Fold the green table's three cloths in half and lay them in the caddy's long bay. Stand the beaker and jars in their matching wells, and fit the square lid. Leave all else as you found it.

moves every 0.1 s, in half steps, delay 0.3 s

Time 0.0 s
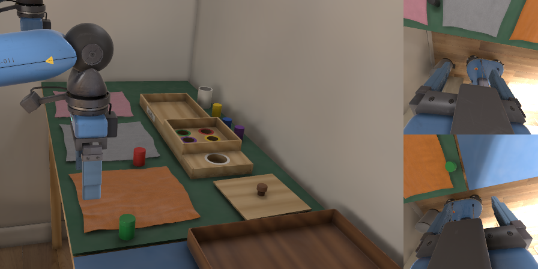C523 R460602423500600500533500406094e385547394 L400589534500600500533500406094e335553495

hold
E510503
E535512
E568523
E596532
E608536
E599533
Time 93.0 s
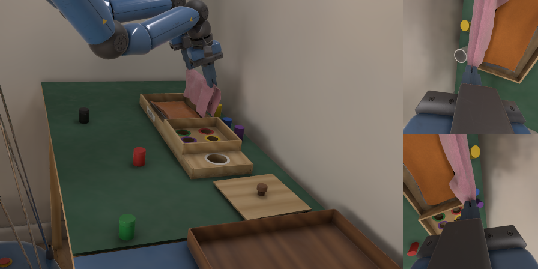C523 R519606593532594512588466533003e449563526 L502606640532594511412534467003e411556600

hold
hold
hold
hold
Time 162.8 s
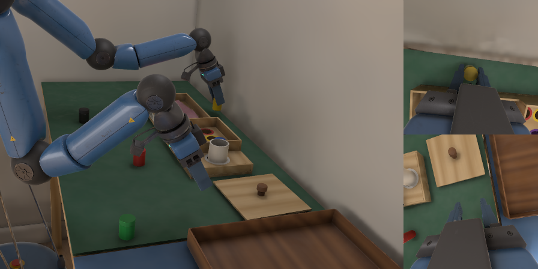C523 R512622468547587517533501406045e422620468 L529629626538592512530500405031e432590595

L499470488500518500500
L497482483500520500500
L497494479499522502500
L497500471499522502500
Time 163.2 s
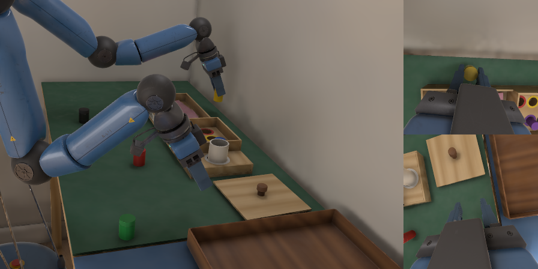C523 R512622468547587517533501406045e422620468 L529620625540592507519500402031e433588596

L496498464498524499500
L493498456498526499500
L494498450500526500500
L494498445500526500500
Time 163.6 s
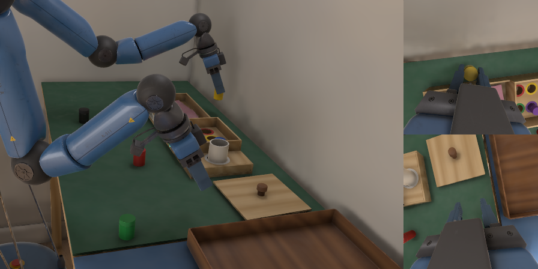C523 R512622468547587517533501406045e422620468 L528619620540592500502499400031e432589595

L494500441500526500500
L493500438500528500500
L493498434500528500500
L491496433500528500500
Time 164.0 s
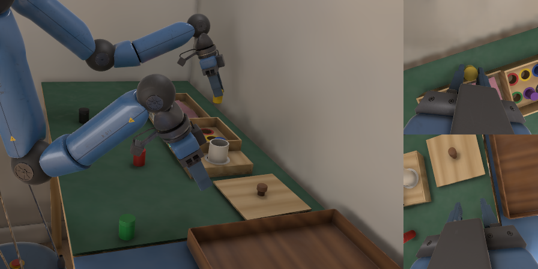C523 R512622468547587517533501406045e422620468 L527618610539592493484499401031e432591593

L491498433500528500500
L491500433498526499500
L492500433498526499500
L493498434500526500500
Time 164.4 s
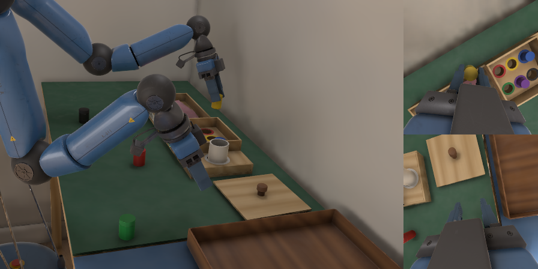C523 R512622468547587517533501406045e422620468 L526618595537592485464500407031e431593588

L493498438500524500500
L492498440500524500500
L493498443500522500500
L495498448500520500500
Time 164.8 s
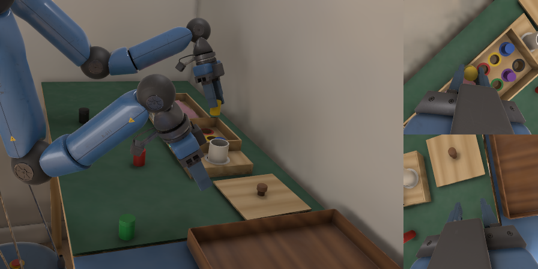C523 R512622468547587517533501406045e422620468 L524618579533592477444500417031e431594582

L496500455499518502500
L497498462499516502500
L497498467498514499500
L497500476498512499500
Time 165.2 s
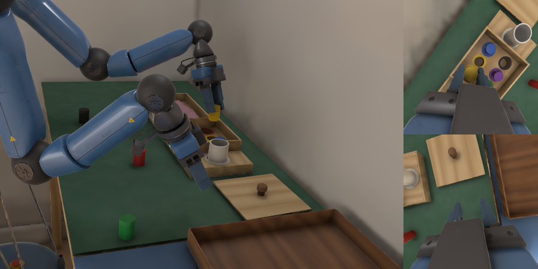C523 R512622468547587517533501406045e422620468 L523618567529592472431499428031e432593578

L499500484500508500500
L501504489500506500500
L501510494500504500500
L500518496500504500500
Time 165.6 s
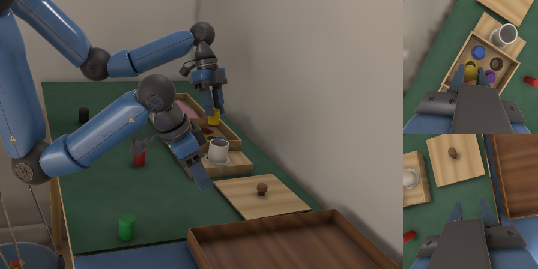C523 R512622468547587517533501406045e422620468 L522618561526591469424499435031e432593576

L501524498500504500500
L501524498
L501520498
L501516498
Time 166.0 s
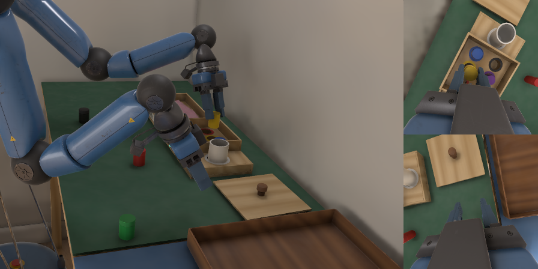C523 R512622468547587517533501406045e422620468 L522621559524591468422499438031e432593575

L500512500
L500510500
L500510500
L500508500
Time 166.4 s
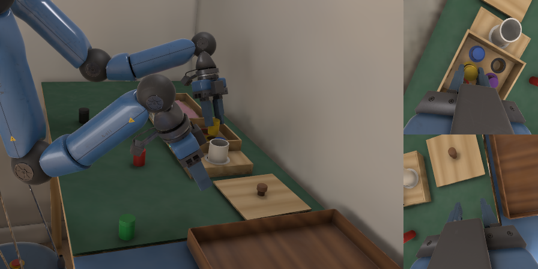C523 R512622468547587517533501406045e422620468 L523625558524591467421499438031e432594575

L499506502
hold
hold
hold
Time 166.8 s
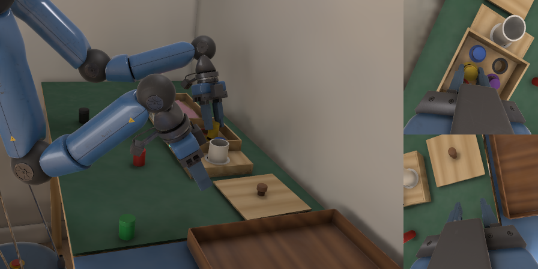C523 R512622468547587517533501406045e422620468 L523628558524591468421499438031e431594575

hold
L498500499
L498502499500502500500
L500504500
L500508500
L500508500
L500508500
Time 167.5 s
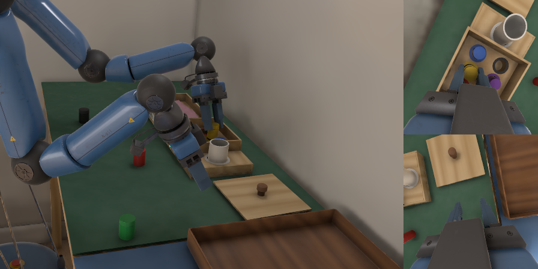C523 R512622468547587517533501406045e422620468 L523629559524591467421499439031e431594575

L500506500
L498504499
hold
hold
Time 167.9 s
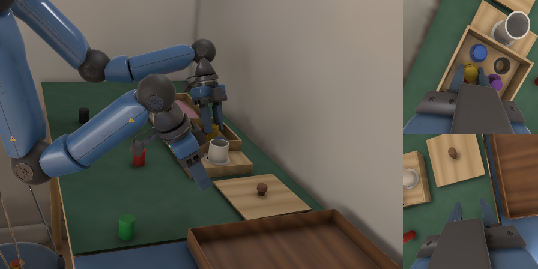C523 R512622468547587517533501406045e422620468 L523630559524591467421499439031e431595575

hold
L500502500
L500506500
L500508500
L500508500
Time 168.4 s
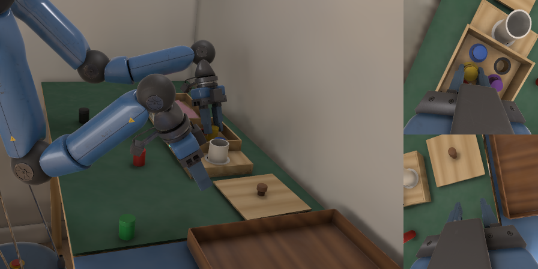C523 R512622468547587517533501406045e422620468 L523631558524591467421499439031e431595575

L500510500
L500510500
L498508499
L498504499
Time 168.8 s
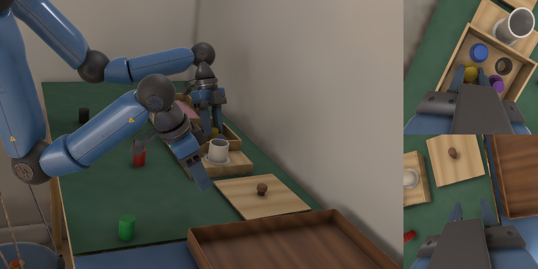C523 R512622468547587517533501406045e422620468 L523633558524591467421499439031e430595575

L500502500
hold
hold
L500500500500500500510
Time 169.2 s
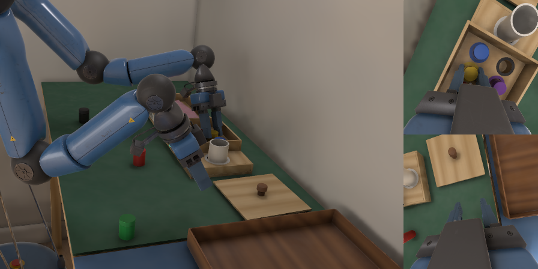C523 R512622468547586517533501406045e422620468 L523634558524591467421499439031e430595575

L500498500500500500509
hold
hold
hold
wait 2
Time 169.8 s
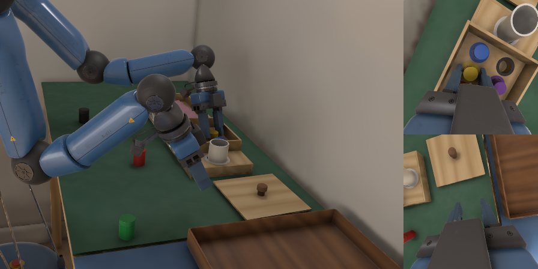C523 R512622468547587517533501406045e422620468 L523634558524591467421499439040e430595575

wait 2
R500496500 L500494500
R500486500e500486500 L500484500e498486499
R498470499e497468501 L500470500e498470499
R498456499e500458500 L499458502e498460499
R498448499e504458500 L497450501e500458500
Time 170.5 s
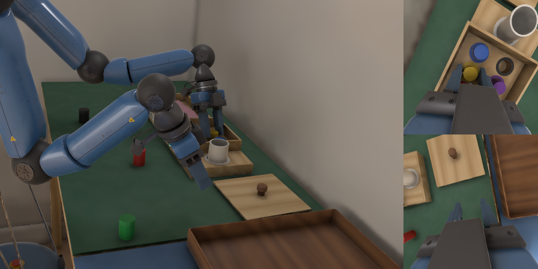C523 R512621468547587517533501406045e422620468 L523633558524591467421499439040e430595575

R500450500e504458500 L500450500e501460498
R500460500e502460501 L500456500e501460498
R500464500e499460502 L500462500e498462499
R500460500e500460500 L500462500e498462499
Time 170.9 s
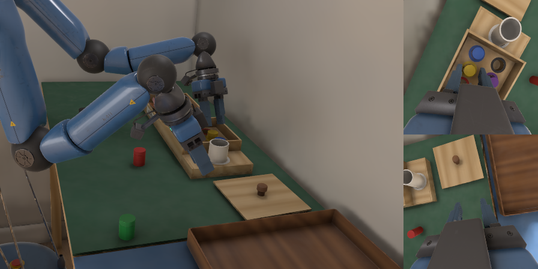C523 R512610468547586517533500406045e423609468 L523622559524591467421499439040e430585575

R500460500e500460500 L498460499e498462499
R499460502e500460500 L498460499e498462499
R499462502e497460501 L500462500e498462499
R500468500e495462502 L500468500e498462499
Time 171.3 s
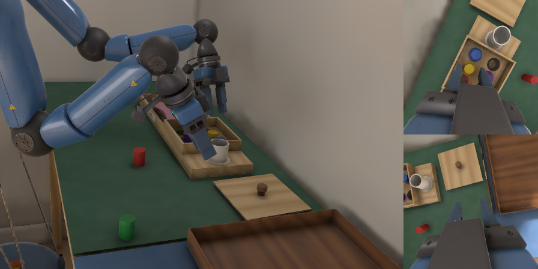C523 R512601468547586517533501406045e423600468 L523613559524591467421499439040e430576575

R500480500e490468502 L500480500e498470499
hold
hold
hold
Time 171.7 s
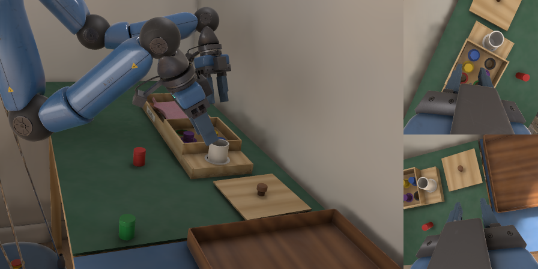C523 R512595468547587517533501406045e422592468 L523607558524591467421499439040e430568575

hold
hold
R492502494499500502500 L481498506502496501500
R485506490499498502500 L461500511502492501500
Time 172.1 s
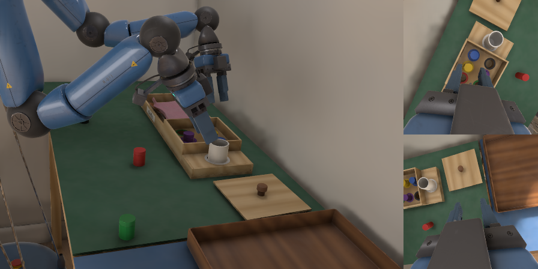C523 R512595468547587517533501406045e422592468 L523607558524591467421499439040e430568575

R480510487499498502500 L449504517502488501500
R478510486498498504500 L443504520502488501503
R476512486498496504500 L435504521502488501500
R473514482498496504503 L431506521502486501500
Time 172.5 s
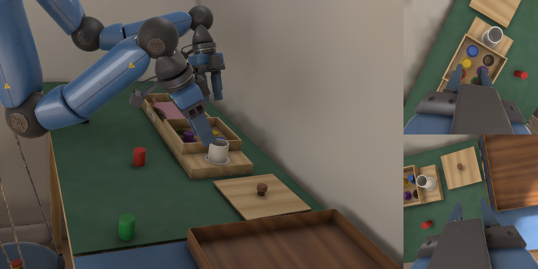C523 R510596466546587517534500406045e420592468 L516607561525592470424499435040e424574576

R472514481498496504500 L428508522502484501500
R470514480497496505500 L423508524503484504500
R468516479497496505500 L423506524503484504500
R468518479497496505500 L423506524502484501500
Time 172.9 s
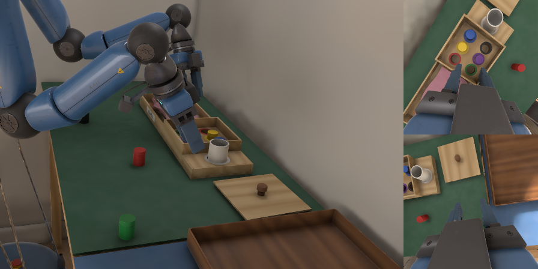C523 R504599463543589517537500407045e415593468 L501609566528592474432500427043e410583576

R468518479497496505500 L423508524501484503500
R466518478497496505500 L424508522503486504503
R467518477496496503500 L427508521503486504500
R465518476495496504500 L429508520503486504500
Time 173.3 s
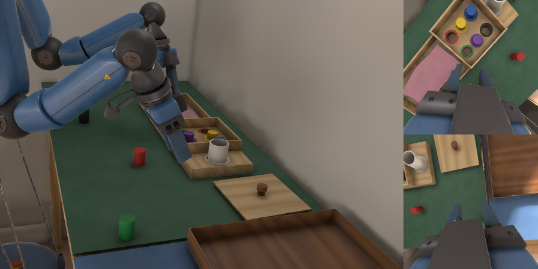C523 R498603459539590517540500408048e412594468 L485610570530593478441500420043e398589576

R466518478497496505500 L430508518503486504500
R466520478497496505500 L429508516501484503500
R466520478497496505500 L427508515503484504500
R468518479497496505500 L425508516503484504500
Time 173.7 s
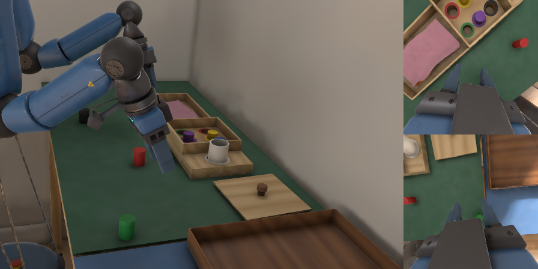C523 R490607454536592516543499410048e406594469 L469612575530594483450501414046e383593576

R470518480498496504500 L423508515502484505500
R472520481498496504500 L423510515502484505500
R473520482498498504500 L425510516502484505500
R476518481498498504500 L426510514502484505500
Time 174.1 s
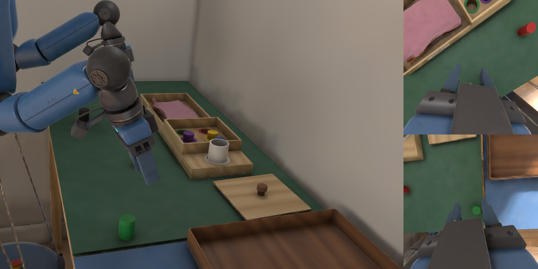C523 R482612448532593516546499411048e401594472 L450614579529595489463501407046e363594573

R477518484498498504500 L431510512502486505500
R480518486498498504500 L436512512502486505500
R484518487498498504500 L444512509500488504500
R486518488 L453512510500490504500
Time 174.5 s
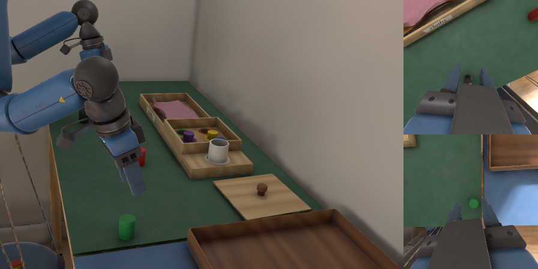C523 R477616444529594515548500412048e398594473 L434616582527596493474501403046e347593569

R488516492499498502500 L462512508501494503500
R494516495 L471514508
R496516495 L481518506502498501500
R497516496 L487522504
